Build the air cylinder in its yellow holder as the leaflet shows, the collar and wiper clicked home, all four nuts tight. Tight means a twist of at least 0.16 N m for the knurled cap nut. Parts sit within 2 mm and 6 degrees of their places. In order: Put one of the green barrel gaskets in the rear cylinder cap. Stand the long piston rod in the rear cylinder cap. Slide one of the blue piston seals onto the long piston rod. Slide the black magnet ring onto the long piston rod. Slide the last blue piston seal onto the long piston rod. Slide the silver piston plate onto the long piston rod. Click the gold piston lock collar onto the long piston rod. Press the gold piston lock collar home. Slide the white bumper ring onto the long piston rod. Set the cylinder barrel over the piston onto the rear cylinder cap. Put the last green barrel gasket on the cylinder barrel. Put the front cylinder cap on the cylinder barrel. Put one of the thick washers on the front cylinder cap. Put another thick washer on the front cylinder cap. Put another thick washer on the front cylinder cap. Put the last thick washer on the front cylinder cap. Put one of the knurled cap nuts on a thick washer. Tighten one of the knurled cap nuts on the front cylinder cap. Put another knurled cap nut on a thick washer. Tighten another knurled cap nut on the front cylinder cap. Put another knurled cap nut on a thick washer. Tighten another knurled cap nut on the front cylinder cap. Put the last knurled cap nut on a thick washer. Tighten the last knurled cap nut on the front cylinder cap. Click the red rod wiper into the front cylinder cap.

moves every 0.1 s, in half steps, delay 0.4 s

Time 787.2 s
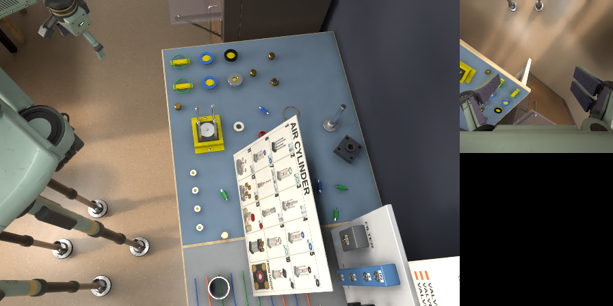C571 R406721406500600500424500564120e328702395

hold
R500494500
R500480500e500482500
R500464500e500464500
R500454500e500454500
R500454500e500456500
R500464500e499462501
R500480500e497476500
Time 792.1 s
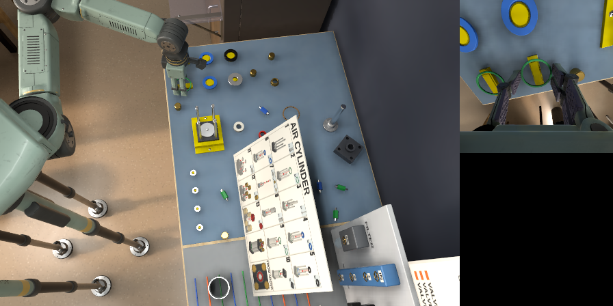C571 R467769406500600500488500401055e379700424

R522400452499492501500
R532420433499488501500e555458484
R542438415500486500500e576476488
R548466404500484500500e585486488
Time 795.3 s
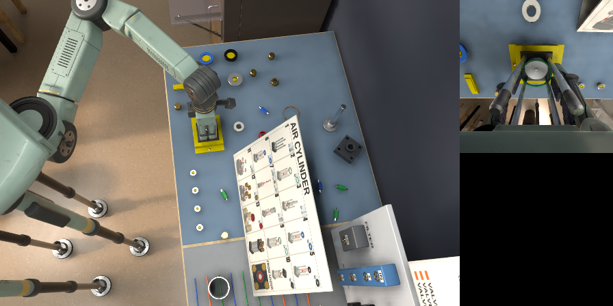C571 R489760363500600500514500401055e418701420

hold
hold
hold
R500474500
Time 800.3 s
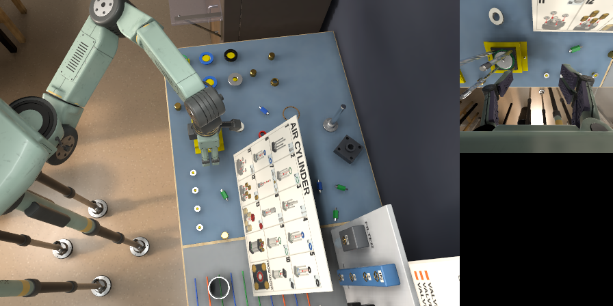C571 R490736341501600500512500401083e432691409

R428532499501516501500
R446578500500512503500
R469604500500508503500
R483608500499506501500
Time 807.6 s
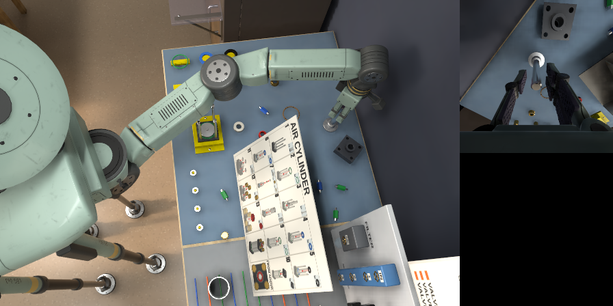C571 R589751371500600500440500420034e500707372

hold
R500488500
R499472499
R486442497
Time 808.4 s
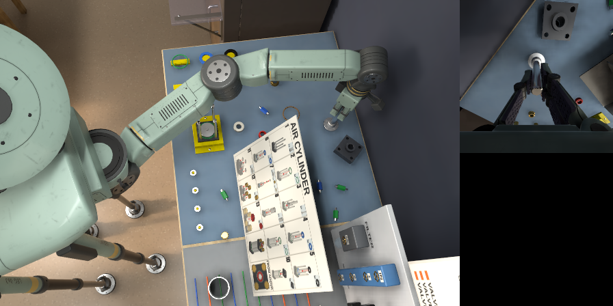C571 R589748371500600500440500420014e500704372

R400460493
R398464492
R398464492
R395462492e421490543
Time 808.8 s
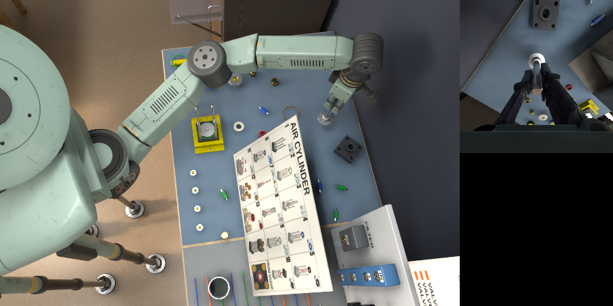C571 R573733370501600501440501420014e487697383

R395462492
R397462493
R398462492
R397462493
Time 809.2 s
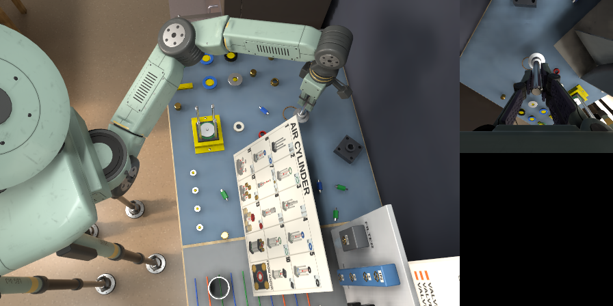C571 R555727368501600501440501420014e470694393

R400464493
R397462493e405466505
R397462491e401462498
R397460491
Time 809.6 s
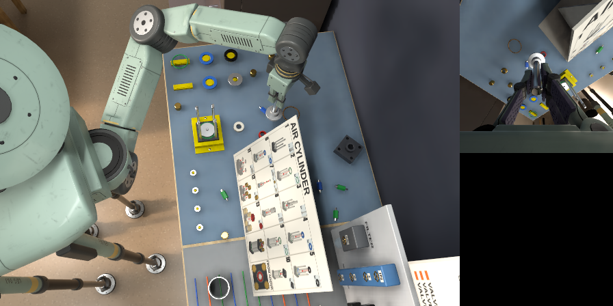C571 R533719366501600501440501420014e453691398

R400464493
R402466493
R404472492
R431496493e432498492
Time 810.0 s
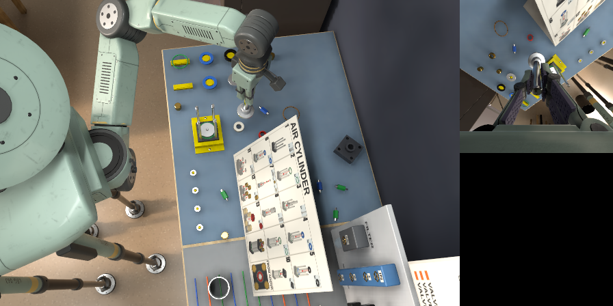C571 R509710364501600501440501420014e434686399

R465520499e445492488
R489522500e467492490
hold
hold
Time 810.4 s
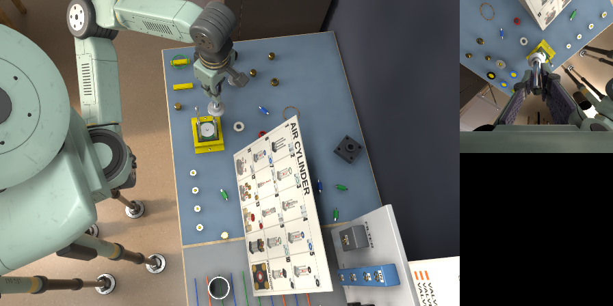C571 R491706363501600501440501420014e418686398

hold
R500500503
R500506503
R499520501
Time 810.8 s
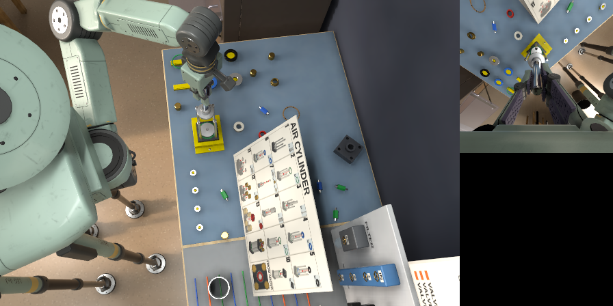C571 R489709363500600500440500420014e414685397

R500534500
R500542500
R500546500
R500554500
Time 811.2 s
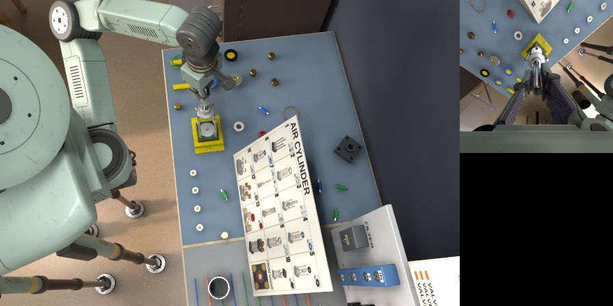C571 R489711363500600500440500420014e414686397

R499562501
R500568500
R499566499
R499558499
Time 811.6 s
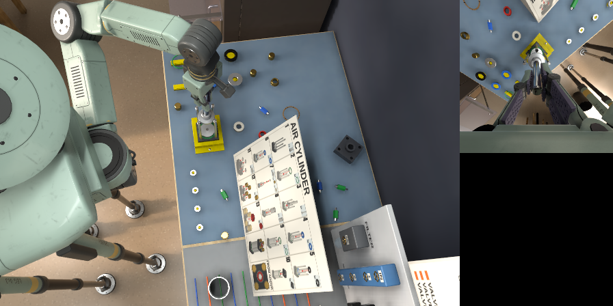C571 R489721363500600500440500420014e413691399

R500546500
R500536500
R500528500
R500514500
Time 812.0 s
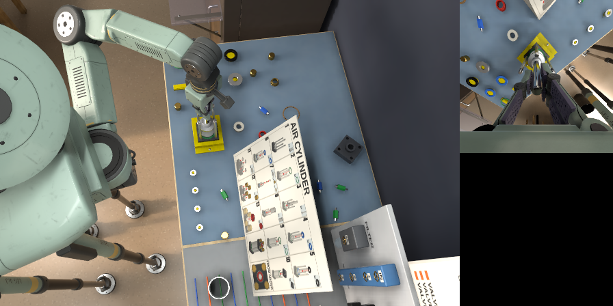C571 R489736363500600500440500420014e411698402

hold
hold
hold
hold
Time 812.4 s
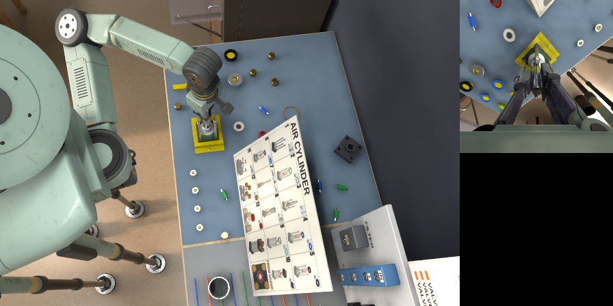C571 R489742363500600500440500420014e411701403

R500500500500500500514
R500500500500500500510
hold
hold
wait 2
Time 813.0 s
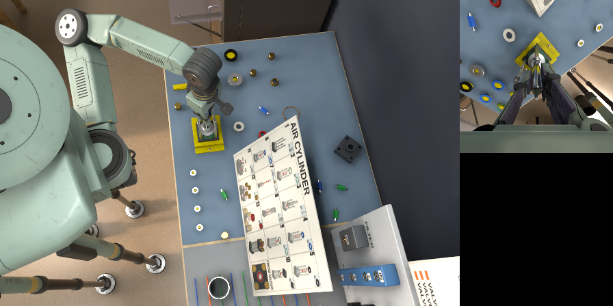C571 R489742363500600500440500420023e411701403

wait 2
R500480500
R500456500
R500432500
R500424503500498500540
R499426521500494500500
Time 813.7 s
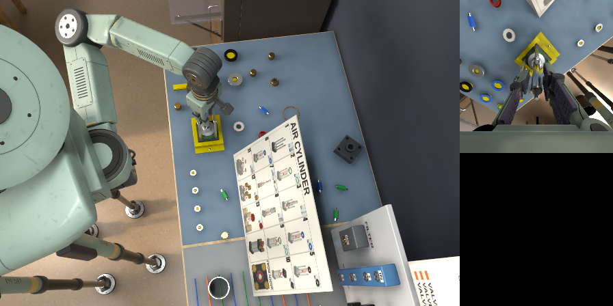C571 R489740363500600500440500420025e411701402

R499444544500490500500
R500490568500484500500e466484486
R502536581500480500500e453492485
R499558589500476500500e458510492
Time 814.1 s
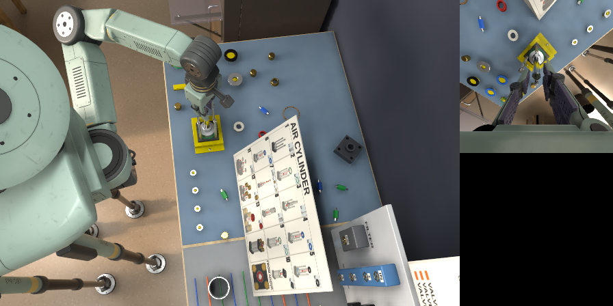C571 R489726365500600500441500419030e411694400

R498560588500478500500e470530502
R498562591500478500500
R499562586501478499500
R499566586501478499500
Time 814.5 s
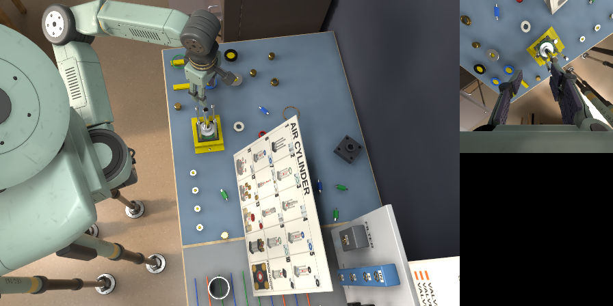C571 R489729380500600500453500412064e404693398

R500570582503480500500
R500580565503484500500
R500586545503488500500
R500576525
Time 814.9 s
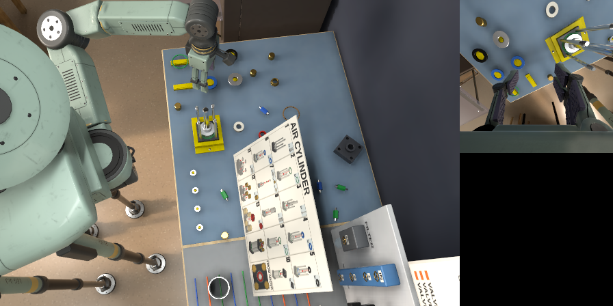C571 R489742398500600499467499406065e400701399

R500558511501498499500
R499532501
hold
hold
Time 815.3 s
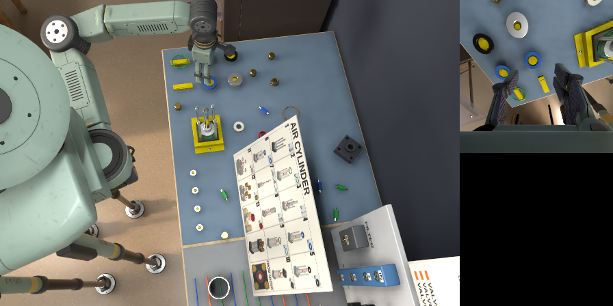C571 R488756408500600500476500403065e400709401

hold
R501520501
R503542500
R501550499
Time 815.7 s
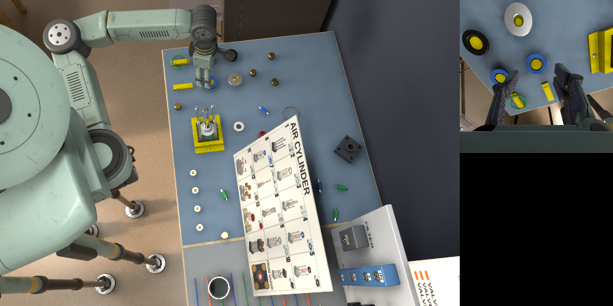C571 R488762409500600500476500403065e399711401

R500542500500500500477
R499526501
hold
hold
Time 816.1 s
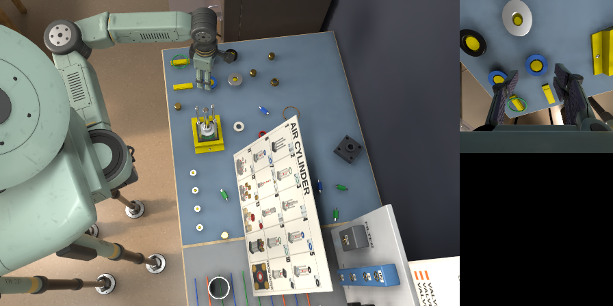C571 R489768409500600500476500403065e399714402

hold
hold
R501488499
R501472499
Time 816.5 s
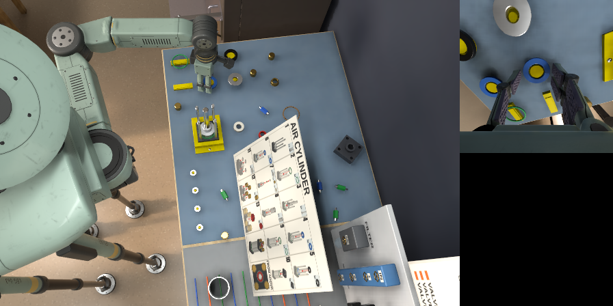C571 R488772409500600500476500403048e399716402

R501440496500498500500
R499412490500496500500
R498394476500492500500
R498394462499488501500
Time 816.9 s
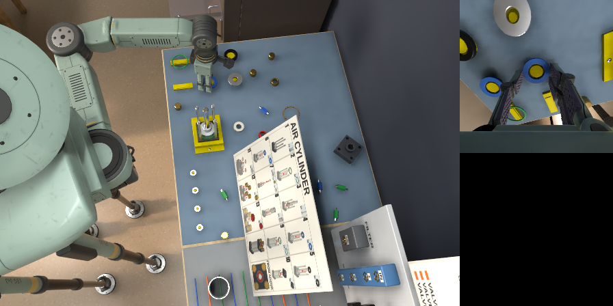C571 R489771409500600500476500403048e399714402

R498406445499482501500
R500414429499476501500
R497426415499472501500
R497434404499470501500
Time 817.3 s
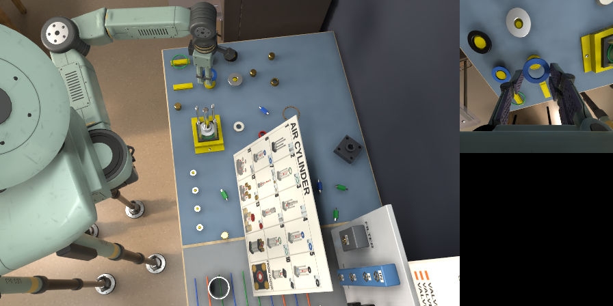C571 R489752406501600501480501402048e399704400

R498442400497468500500e511460489
R498444397497468500500e521478498
R498452400497468500500e533490507
R497464404499470501500e537492508
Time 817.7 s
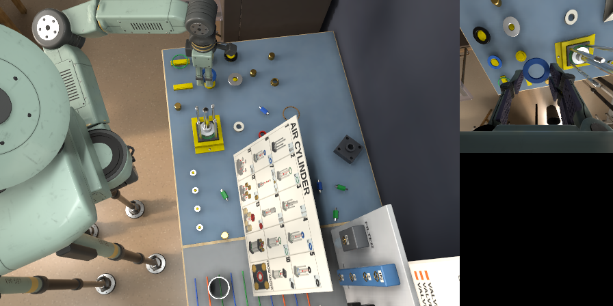C571 R488733388500600501500501400048e400691396

R497496432499478501500e525500508
R498528467499488501500
R500530489
hold
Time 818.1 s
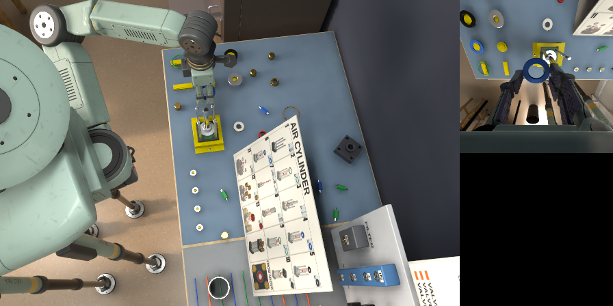C571 R488724369501600501520500402048e406687396

hold
R500500500
hold
R500504500500506500500
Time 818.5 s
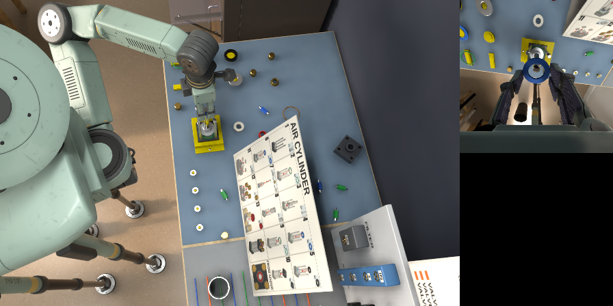C571 R488727363500600500527500404048e407688397

R500508497500510500500
R500524497
R500538500
R499548501
R500552500
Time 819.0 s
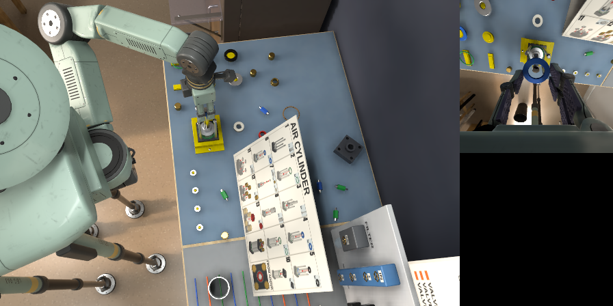C571 R488727363500600500525500403048e407689397

R500562500
R500568500
R499566501499496499500
R499554501499492499500
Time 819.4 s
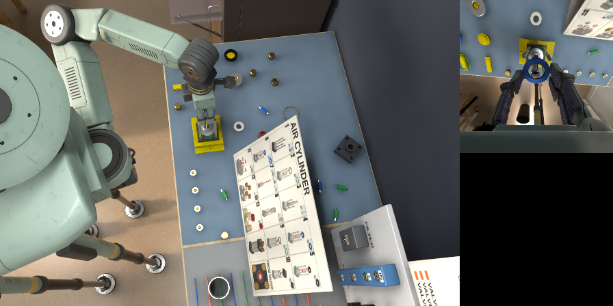C571 R488737362500600500523500403048e407693399

R500542500500492500500
R500532500
R501518501
hold
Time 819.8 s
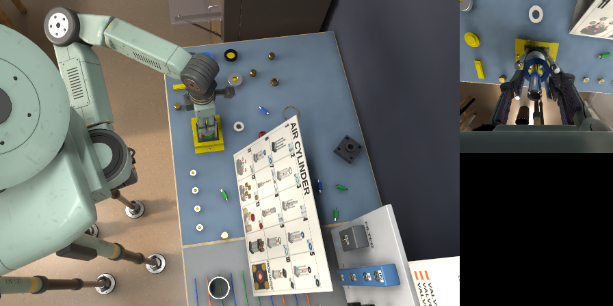C571 R488749363500600499525499403048e406699400

hold
hold
R499500499
R497502500500498500500
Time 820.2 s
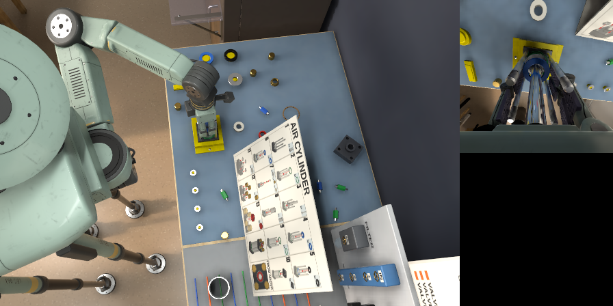C571 R488755363500600500528500404048e406700401

hold
hold
hold
R500500500500500500515
R500500500500500500505
